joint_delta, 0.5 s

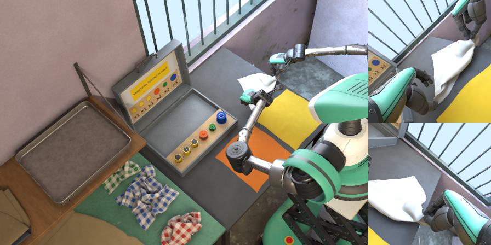R joints 78 65 -88 93 -120 41 -141, 584 -315 51, -1 5 -100, 100 5 -1, 0, tips 16 37 123, 22 46 124, 6 43 124, -10 43 56, -22 42 51. L joints 74 12 -87 83 32 -64 68, 547 -100 43, 1 -5 -100, -97 24 -2, 43, tips 15 -18 125, 24 -75 125, 7 -76 126, -10 -40 66, -22 -39 59. Torso joints 219. Base. Camera -193 870 1751, 45 -33 -83, -70 -70 -10

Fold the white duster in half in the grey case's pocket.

Rt502524489i497489495m498491494r500500500l500500500 L522464506398601602307501t500500500i500500500m500500500r500500500l500500500 B500500500
